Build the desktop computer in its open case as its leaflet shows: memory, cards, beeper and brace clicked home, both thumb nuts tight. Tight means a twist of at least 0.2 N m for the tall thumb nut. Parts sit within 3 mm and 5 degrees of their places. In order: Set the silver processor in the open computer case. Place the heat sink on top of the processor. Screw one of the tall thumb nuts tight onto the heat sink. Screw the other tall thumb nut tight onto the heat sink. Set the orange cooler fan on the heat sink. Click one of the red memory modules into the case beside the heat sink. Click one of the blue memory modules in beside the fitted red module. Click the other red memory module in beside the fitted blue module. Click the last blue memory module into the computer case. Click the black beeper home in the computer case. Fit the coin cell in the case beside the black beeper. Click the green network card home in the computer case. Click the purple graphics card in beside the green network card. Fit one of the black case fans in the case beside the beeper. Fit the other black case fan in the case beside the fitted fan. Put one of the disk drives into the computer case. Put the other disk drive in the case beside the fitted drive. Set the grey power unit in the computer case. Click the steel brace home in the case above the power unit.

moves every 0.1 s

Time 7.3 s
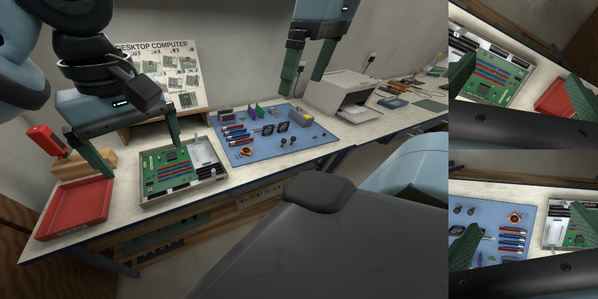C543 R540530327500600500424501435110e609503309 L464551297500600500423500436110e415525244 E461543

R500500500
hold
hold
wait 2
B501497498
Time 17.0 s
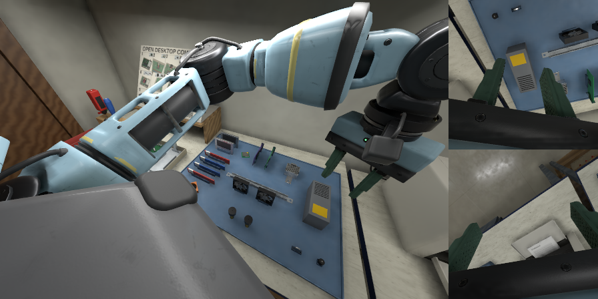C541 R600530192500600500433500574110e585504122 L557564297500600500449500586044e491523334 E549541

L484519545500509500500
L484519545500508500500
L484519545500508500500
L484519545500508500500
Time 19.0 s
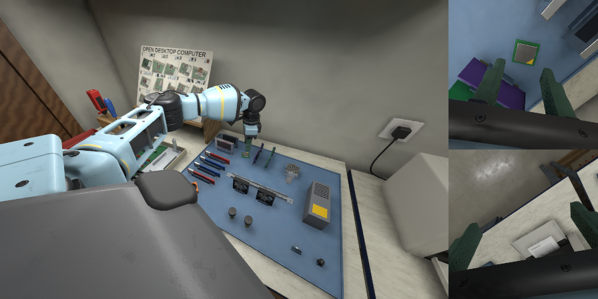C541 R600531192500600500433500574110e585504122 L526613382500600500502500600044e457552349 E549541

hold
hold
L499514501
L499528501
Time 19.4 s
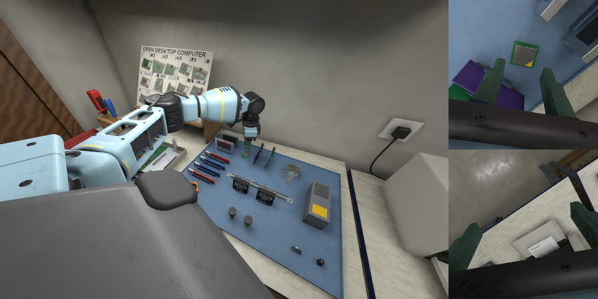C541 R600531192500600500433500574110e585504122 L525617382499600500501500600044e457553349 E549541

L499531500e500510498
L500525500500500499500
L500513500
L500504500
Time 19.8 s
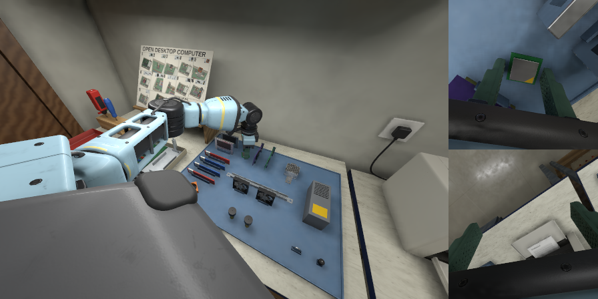C541 R600530192500600500433500574110e585504122 L525625382500600500501500600044e457557348 E549541

hold
L500500500500500500460
L500500500500500500460
L500500500500500500460
L500500500500500500471
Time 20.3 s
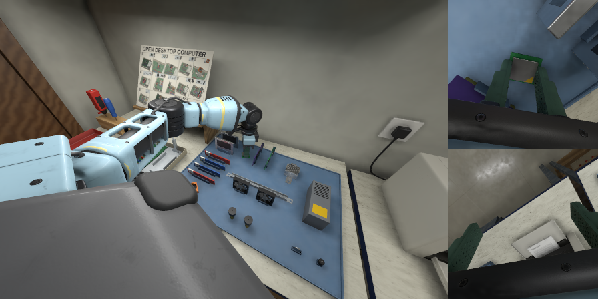C541 R600530192500600500433500574110e585504122 L525625382500600500501500600029e457557348 E549541

L500499500
L500492500
L500484500
L500478500
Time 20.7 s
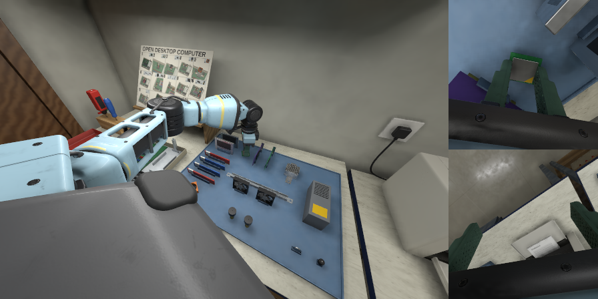C541 R600530192500600500433500574110e585504122 L525622382500600500501500600029e457555348 E549541

L500476500
L500485500
L500495500
hold
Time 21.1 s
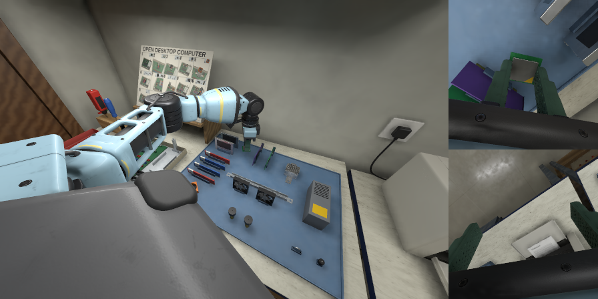C541 R600530192500600500433500574110e585504122 L525616382500600500501500600029e456553349 E549541

hold
L497484500500498500500
L492468500500496500500
L483465499500490500500e481483502
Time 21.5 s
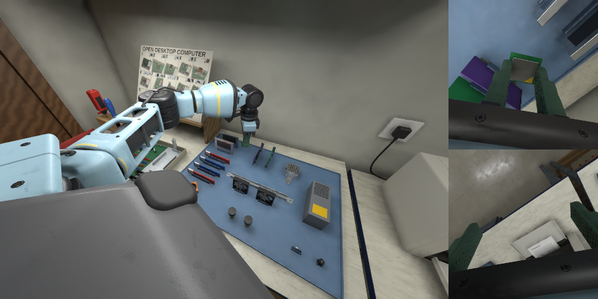C541 R600530192500600500433500574110e585504122 L523607382501600500497500600029e454550349 E549541

L476473498500484501500
L472482498500482500500
L471491498500482500500
L471496498499482500500
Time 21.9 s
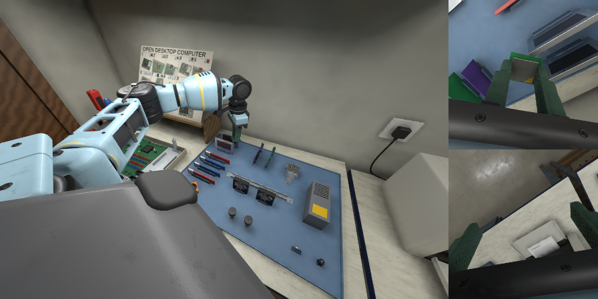C541 R600531192500600500433500574110e585504122 L510600381501600501469499595029e442547349 E549541

L472499498499482500500
L472500498500482501500
L471500499500482501500
L471500499499482500500
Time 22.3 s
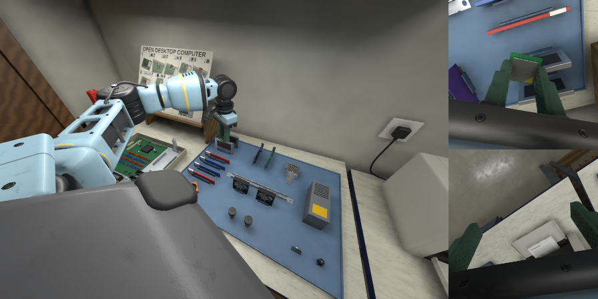C541 R600531192500600500433500574110e585504122 L499600380500600501447499585029e430547347 E549541

L472500499499482500500
L472500500500482500500
L472500500500482500500
L471500500500482500500
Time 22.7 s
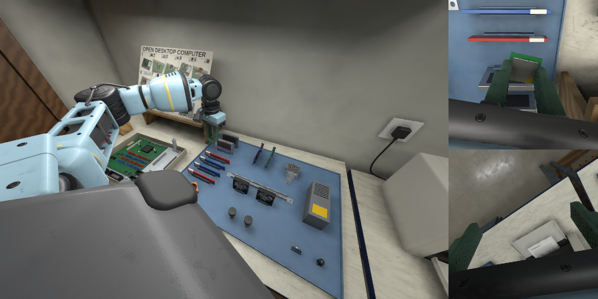C541 R600531192500600500433500574110e585504122 L487600380500600500426500567029e419547344 E549541

L471500500500482500500
L472500501499482500500
L472500501499482501500
L472500501500482501500
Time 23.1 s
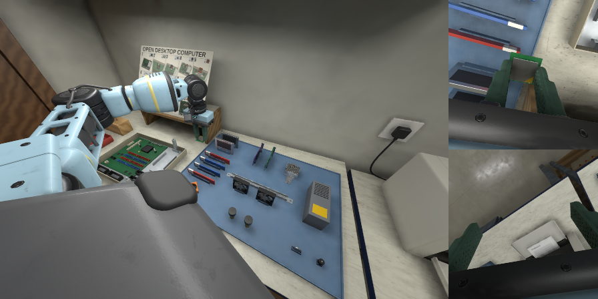C541 R600531192500600500433500574110e585504122 L474600380500600500410500544029e409546339 E549541

L471500502500481500500
L472499502500482500500
L472499503500482500500
L472500503500482500500
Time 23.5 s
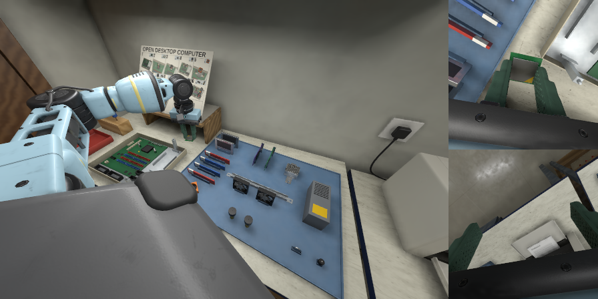C541 R600531192500600500433500574110e585504122 L462600381500600500401500517029e400545334 E549541

L472500504500482500500
L472500504500482500500
L472500504500482500500
L472500505500482500500e487501490
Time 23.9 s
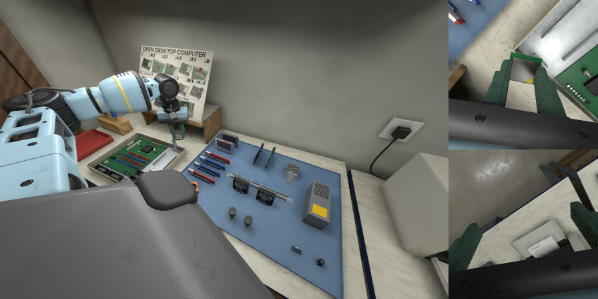C541 R600530192500600500433500574110e585504122 L447600383501600500401501485029e394544329 E549541

L472500505500482500500e488502490
L472500504500482500500e488502491
L472499505500482500500
L472500505500482501500
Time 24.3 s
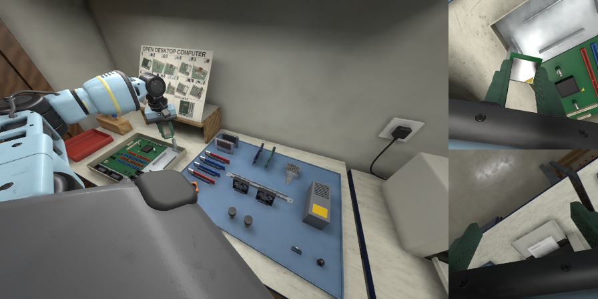C541 R600530192500600500433500574110e585504122 L435600385501600500409500458029e389545324 E549541

L472500505500482501500
L473500505500482500500
L472500505500481500500
L472500505500482500500
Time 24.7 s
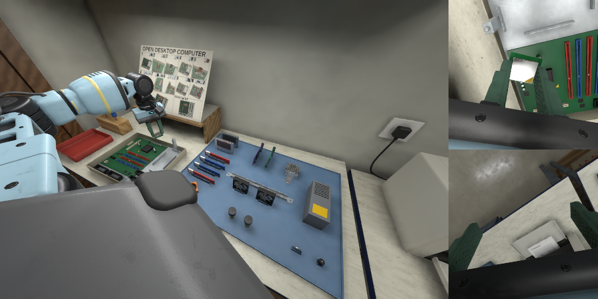C541 R600530192500600500433500574110e585504122 L422600387500600500424500435029e385544320 E549541

L472500505500482500500
L472501505500482500500
L472503505500482500500
L472508504500482500500e496502496
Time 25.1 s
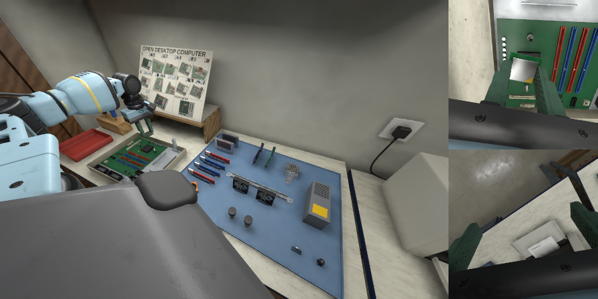C541 R600530192500600500433500574110e585504122 L410601389501600499446500416029e383544317 E549541

L474513504500483500500e497504497
L483520504500488500500e499504499
L492524502
L498516501500499501500
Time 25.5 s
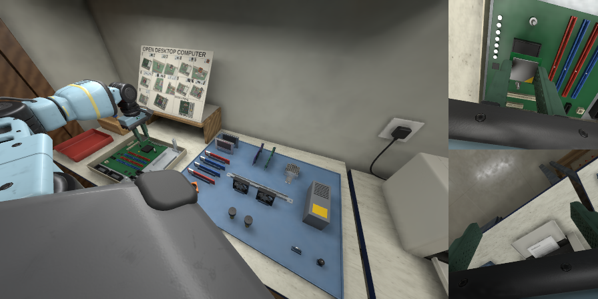C541 R600530192500600500433500574110e585504122 L404609390501600499458500409029e382545317 E549541

L500506499
hold
hold
L498510500501499499500
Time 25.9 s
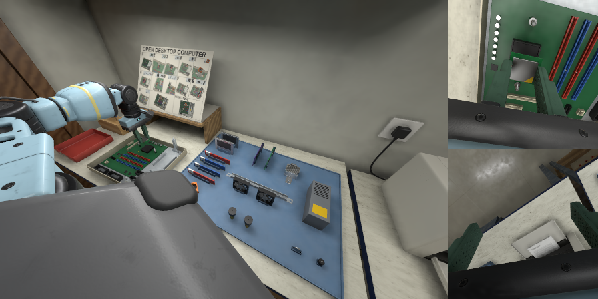C541 R600530192500600500433500574110e585504122 L404611390500600500458500409029e382545317 E549541

L497520499
L498521499
L500516500
L500509500
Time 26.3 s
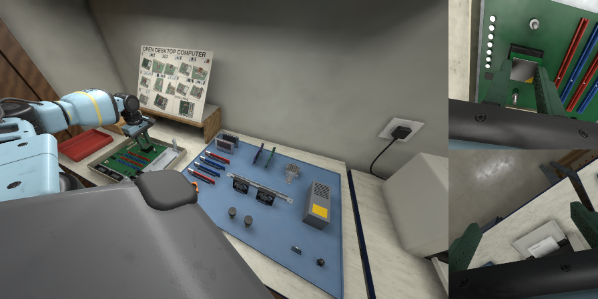C541 R600530192500600500433500574110e585504122 L403619389501600500459500409029e383546317 E549541

hold
hold
hold
L500503500
L500507500501500501500
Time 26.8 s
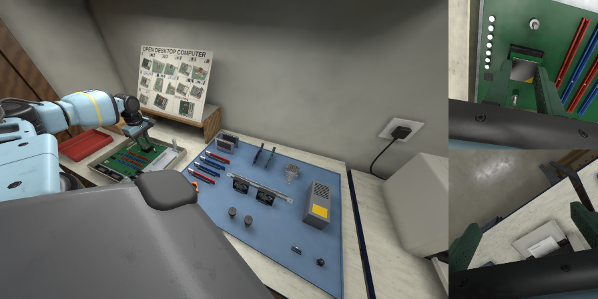C541 R600530192500600500433500574110e585504122 L403619389501600500459501409029e383546317 E549541

L500507500
L500505500
L500503500
L500502500
